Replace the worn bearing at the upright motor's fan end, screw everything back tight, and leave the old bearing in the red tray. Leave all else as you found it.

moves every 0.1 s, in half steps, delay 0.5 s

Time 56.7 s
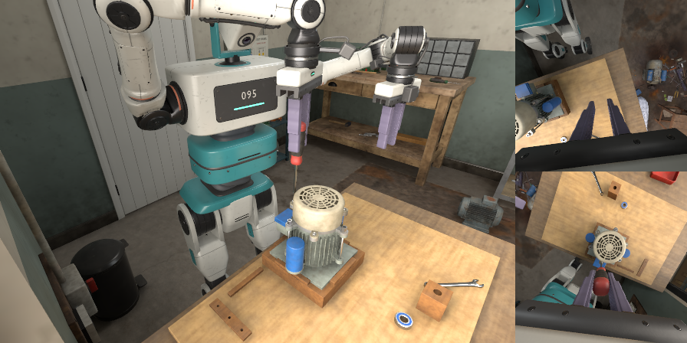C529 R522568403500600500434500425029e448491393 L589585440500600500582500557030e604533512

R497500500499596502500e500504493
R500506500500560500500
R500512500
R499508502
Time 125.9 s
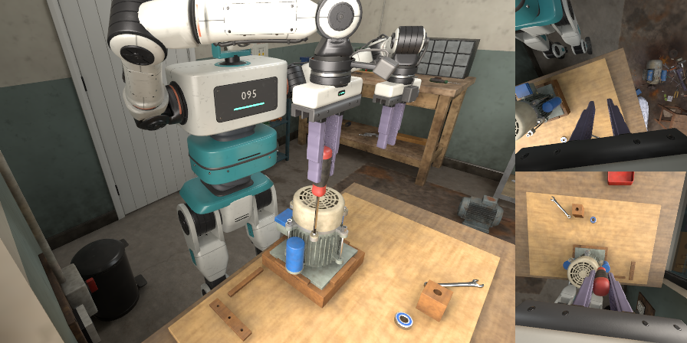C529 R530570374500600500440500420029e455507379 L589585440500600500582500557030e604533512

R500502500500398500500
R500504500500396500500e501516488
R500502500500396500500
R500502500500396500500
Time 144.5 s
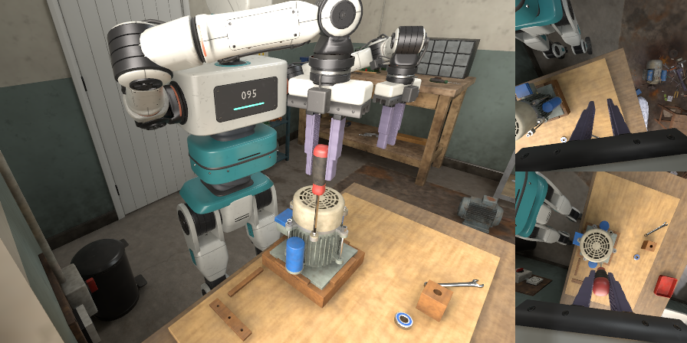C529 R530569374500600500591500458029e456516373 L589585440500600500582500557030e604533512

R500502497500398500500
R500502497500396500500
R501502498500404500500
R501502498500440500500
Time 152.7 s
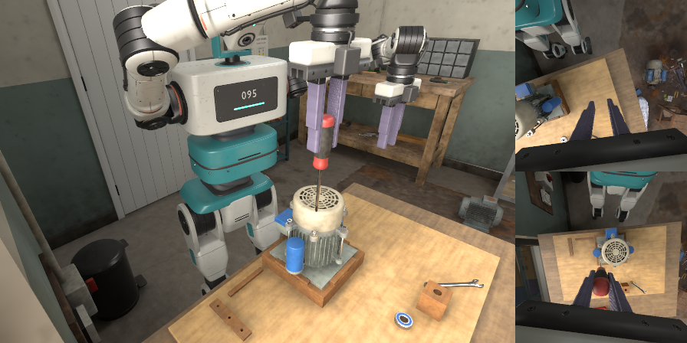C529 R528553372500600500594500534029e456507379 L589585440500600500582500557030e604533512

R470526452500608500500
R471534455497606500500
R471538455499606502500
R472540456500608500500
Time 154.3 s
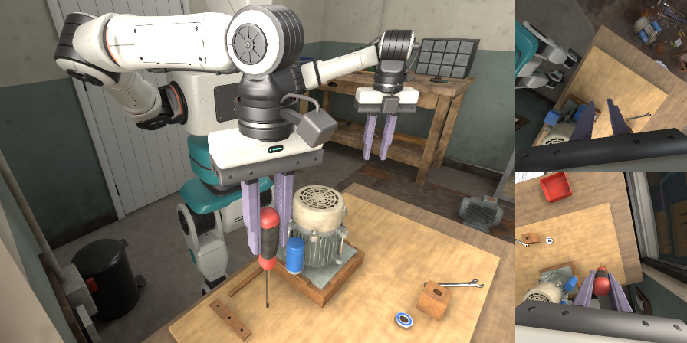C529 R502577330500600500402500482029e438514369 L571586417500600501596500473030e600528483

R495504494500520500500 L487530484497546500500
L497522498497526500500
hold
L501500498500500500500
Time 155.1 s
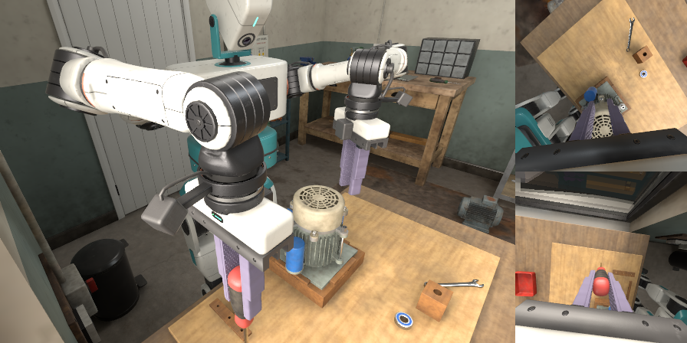C529 R495587319500600500429500571029e436522365 L553592395500600500526500403030e590532460

L500500500
L500504500500500500488
L500524500
L502544501
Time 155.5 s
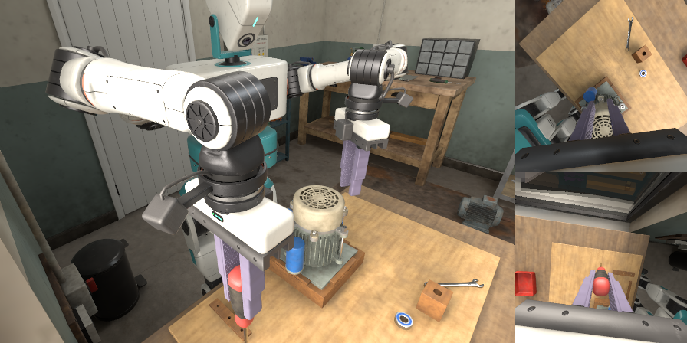C529 R495587319500600500429500571029e436522365 L553592395500600500526500403030e590532460

L502550501
L500548500e506516502
R500500500 L500536500
L500524500
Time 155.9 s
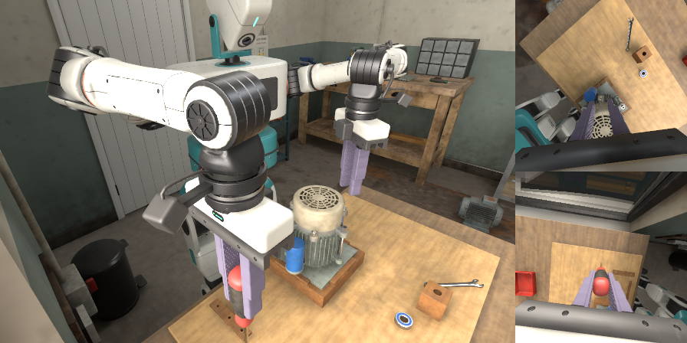C529 R495587319500600500429500571029e436522365 L553593395500600500526500403030e590534460

L500512500
L500504500
hold
L500500500500500500482
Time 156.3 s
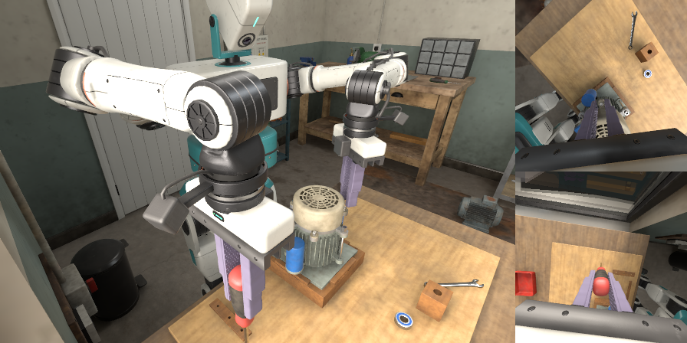C529 R495587319500600500429500571029e436521365 L553603395500600500526500403018e591538460

L500498500
hold
hold
L500500500
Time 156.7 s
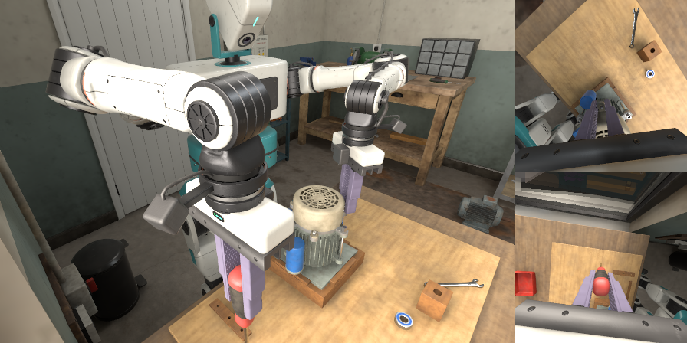C529 R495587319500600500429500571029e436522365 L553606395500600500526500403018e591539460

hold
hold
L500496500
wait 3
L502486501
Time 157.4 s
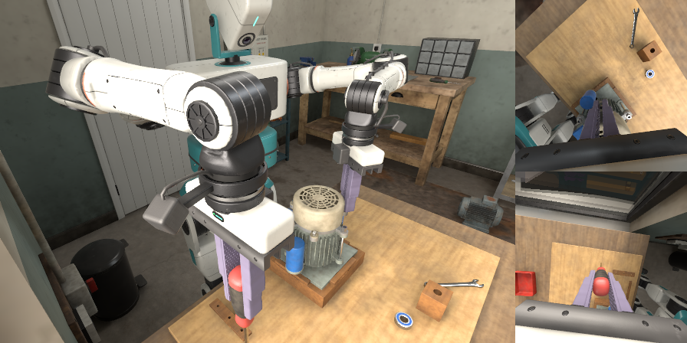C529 R495587319500600500429500571029e436522365 L553605395500600500526500403008e591538460

L505474503
L516468511
L527470524
L528482551
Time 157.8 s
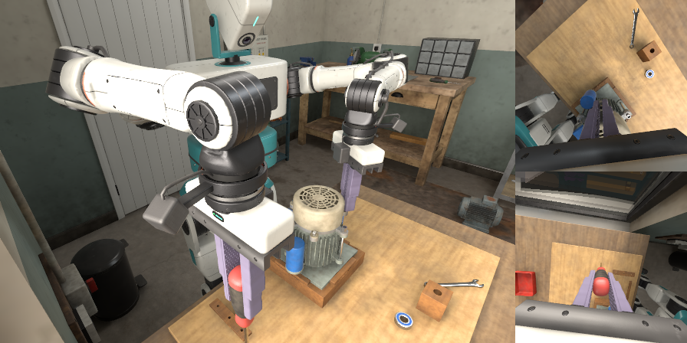C529 R495587319500600500429500571029e436522365 L553605395500600500526500403008e591538460

L525494583e539494574
L523498604
L523500614
L525500618
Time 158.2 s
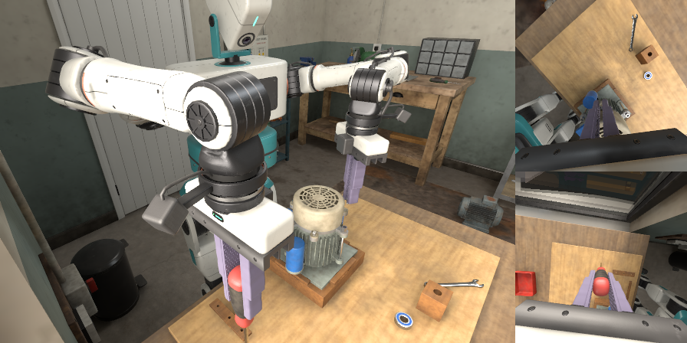C529 R495587319500600500429500571029e436522365 L556599398500600500526500403008e593536463

L525504618
L522516611
L520534600
L514566574e504532581
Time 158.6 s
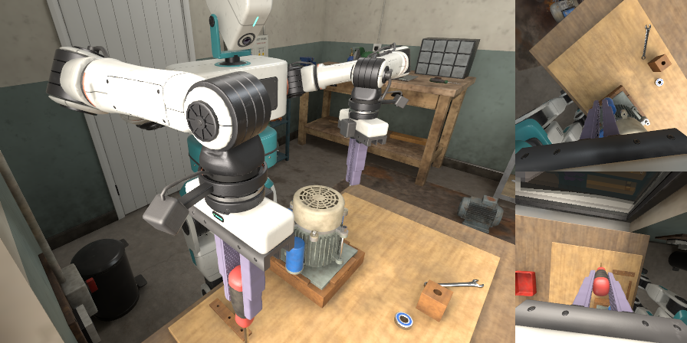C529 R495587319500600500429500571029e436522365 L562598419500600499526499403008e602536483

L509594543e501534547
L505610518
L501616506
L500614500
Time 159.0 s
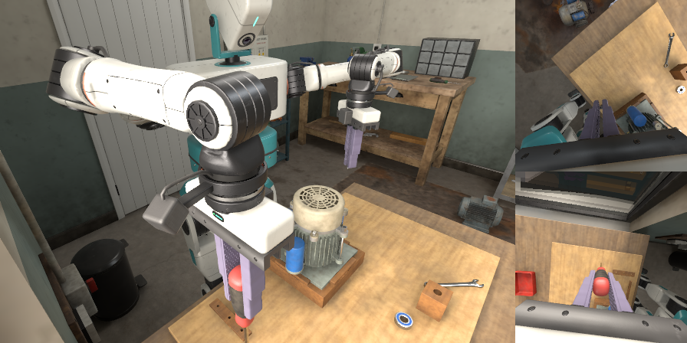C529 R495587319500600500429500571029e436522365 L567601443500600499526499403008e606541507

L500604500
L500574500
L500544500
L500524500e501502496
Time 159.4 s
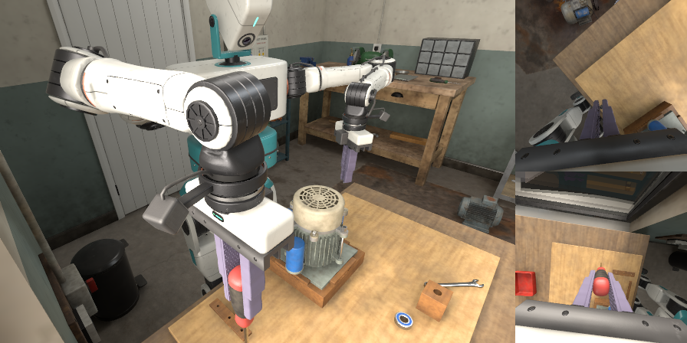C529 R495587318500600500429500571029e436522365 L568625449500600501526501403008e607550513

L500516500
hold
L500502500
hold
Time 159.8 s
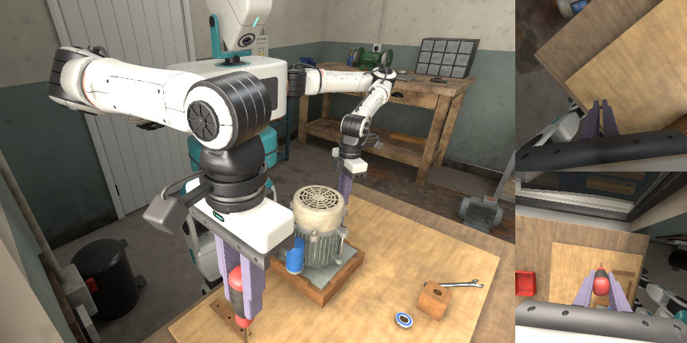C529 R495587319500600500429500571029e436522365 L568642449500600500526500403008e607557511

hold
L500502500500500500510
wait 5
L500492500
L500480500500498500500
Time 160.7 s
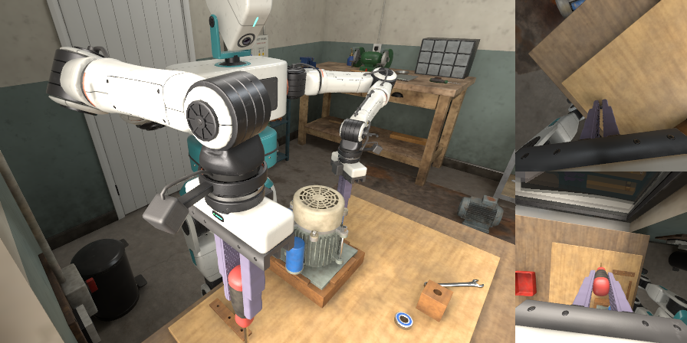C529 R495587319500600500429500571029e436522365 L568644449500600500526500403008e607557510

L500456500500486500500
L500428500500466500500
L500404500500448500500
L500388500500438500500
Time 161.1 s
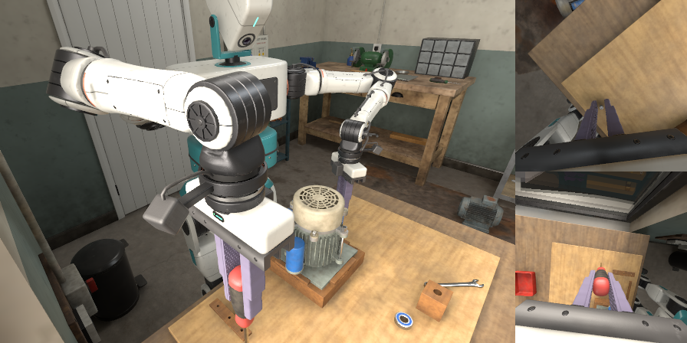C529 R495587319500600500429500571029e436522365 L568644449500600500526500403018e607557510

L493384495502432501500e498452496
L484386489502428501500
L465406470502424501500
L441438449502422501500
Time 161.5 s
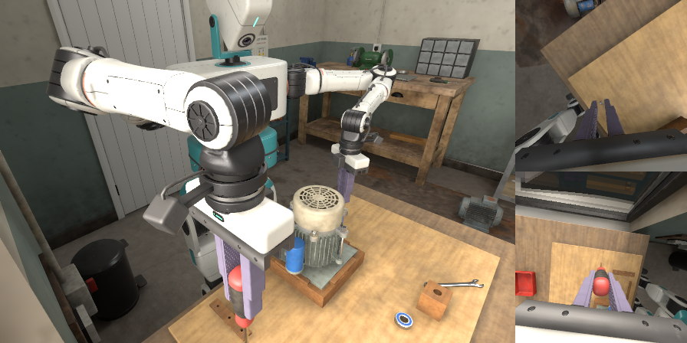C529 R495587319500600500429500571029e436522365 L568632449500600500543500410018e607552513

L422466430502424501500
L410488422500430500500e471454370
L405498419500432500500e459458371
L407500420499432502500e448470378
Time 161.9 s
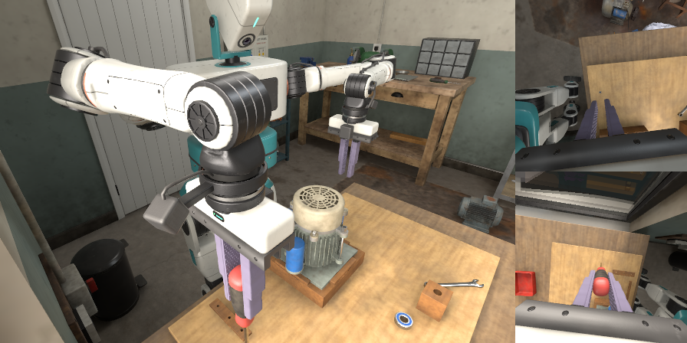C529 R495587319500600500429500571029e436522366 L566607447500600499583499444018e606542508

L407500420499432502500e439474389
L405502419499434502500e429474396
L415502423499438502500
L429502433497444500500
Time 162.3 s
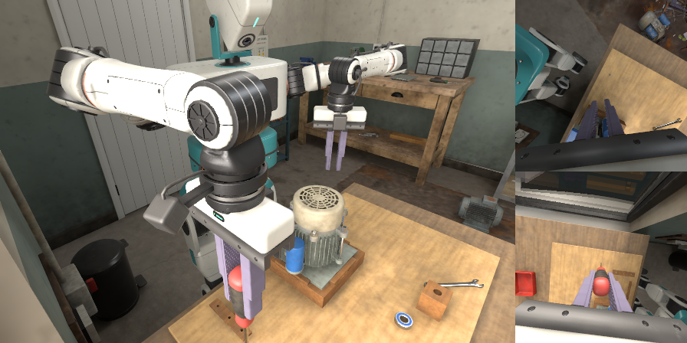C529 R495587318500600500429500571029e436522365 L548600432501600501600499497018e600532480

L458508449497456500500
L494516464496470502500
L513520478496482502500
L510522490499492502500
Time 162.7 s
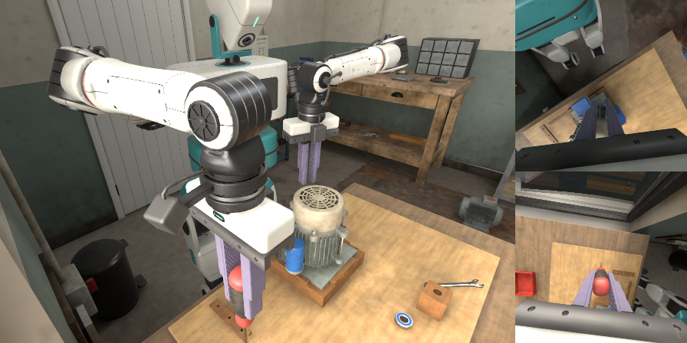C529 R495587319500600500429500571029e436522365 L527600414501600501589499546018e585527457

L501518498500498500482
hold
hold
hold
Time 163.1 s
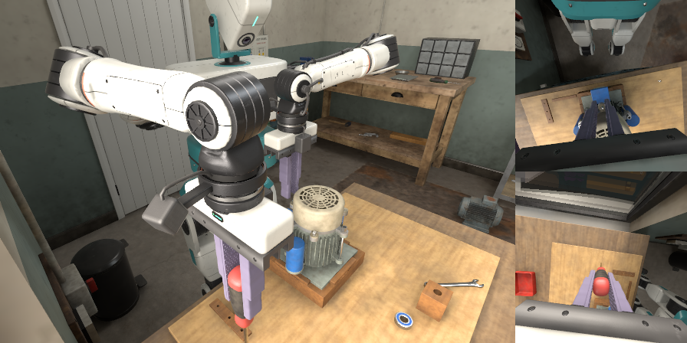C529 R495587318500600500429500571029e436522365 L520603405500600500572500570018e579527451

hold
hold
L500498500
L500496500
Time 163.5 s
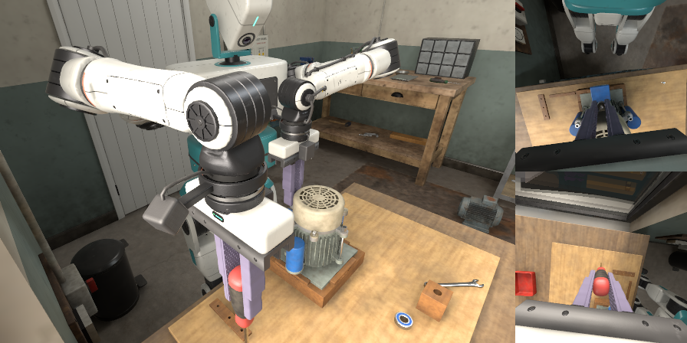C529 R495587319500600500429500571029e436522365 L521605404500600500570500571008e579528450

hold
hold
hold
L500486500
L498474503
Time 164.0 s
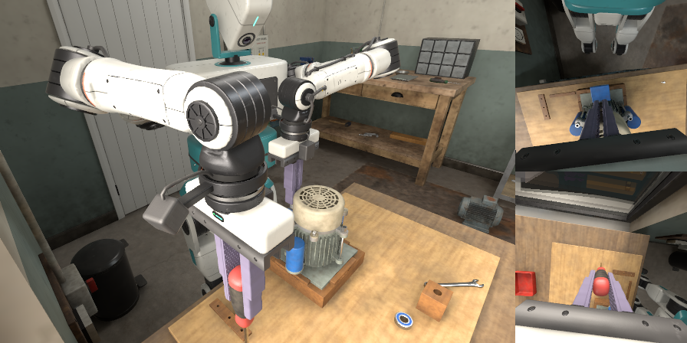C529 R495587319500600500429500571029e436522365 L521605404500600500570500571008e579528450

L494468515
L495470528
L519482543e525484534
L550494554e547492558
L575500567e564504579
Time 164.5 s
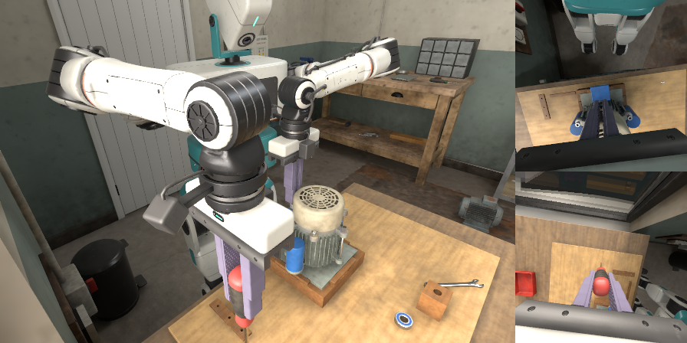C529 R495587319500600500429500571029e436522365 L521603404500600500570500571008e579527451

L585500577e568510594
L590500580e565514606
L590502580e556520612
L585516577e546530613
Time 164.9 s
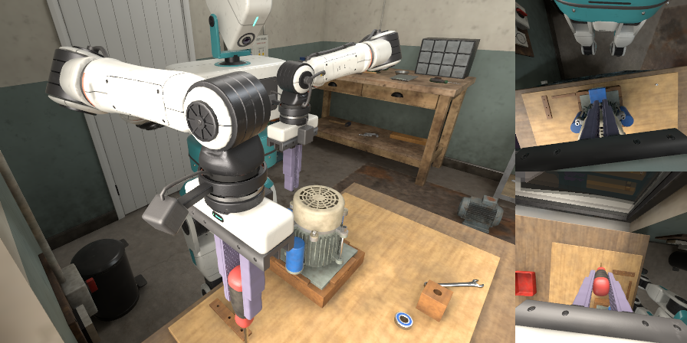C529 R495587318500600500429500571029e436522365 L523598411500600499570500571008e585524459

L578532570e535538603
L558564550e526546574
L535592530e517550539
L516610511e511550505
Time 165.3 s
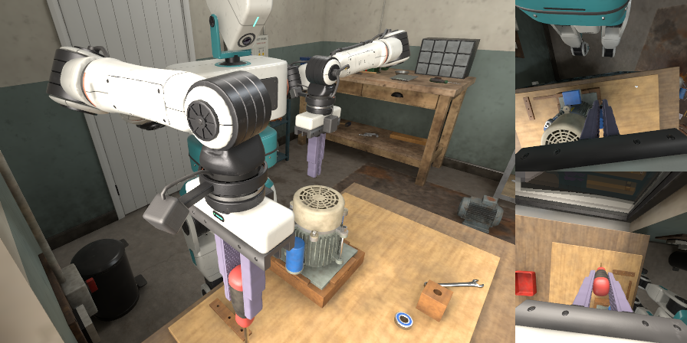C529 R495587319500600500429500571029e436522365 L542598428500600499570501571008e599527483

L503616502e508552486
L499614502e505550482
L500604500e503544482
L500576497
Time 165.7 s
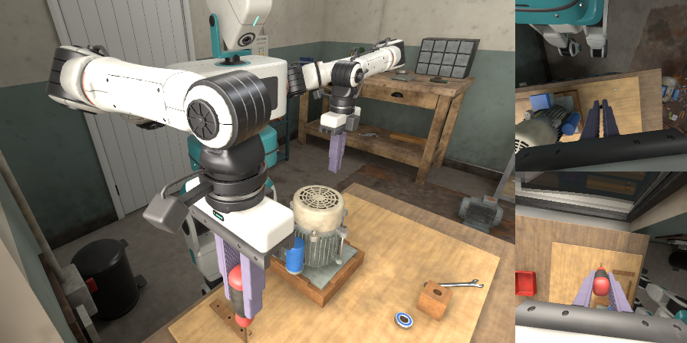C529 R495587319500600500429500571029e436522365 L557609441499600500570501571008e606537499

L498546499
L500526500
L500516500
L500508500
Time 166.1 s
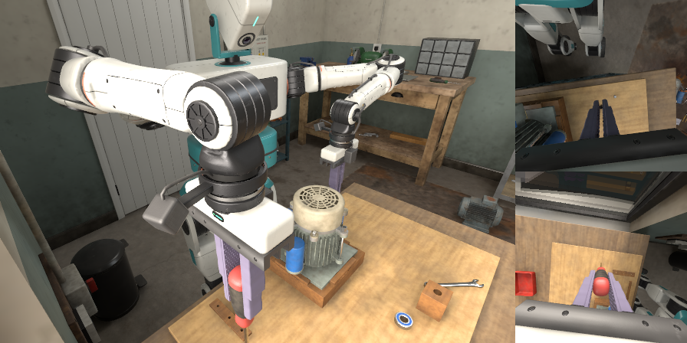C529 R495587319500600500429500571029e436522365 L558634442500600501570499571008e607548495

hold
hold
L500502500500500500510
hold
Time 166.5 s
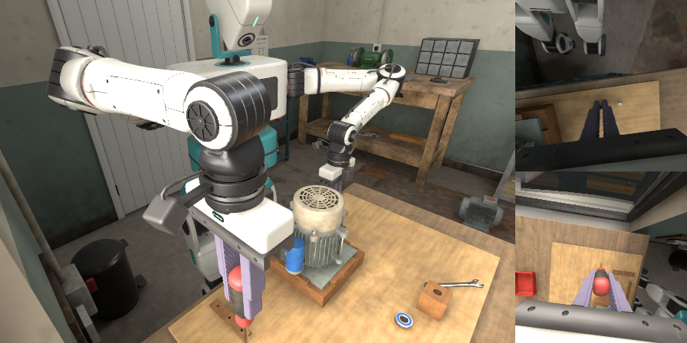C529 R495587319500600500429500571029e436522365 L558644442500600500570500571008e607552494

hold
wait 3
L500492500
L500480500
L501458498500506500500
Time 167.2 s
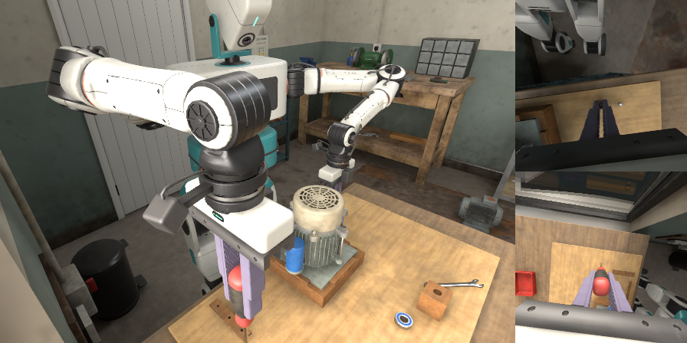C529 R495587319500600500429500571029e436522365 L558644442500600500570500571016e607552494

L500432500500512500500
L500410500500518500500
L500394500500522500500e496448519
L499386502502524501500e493444517
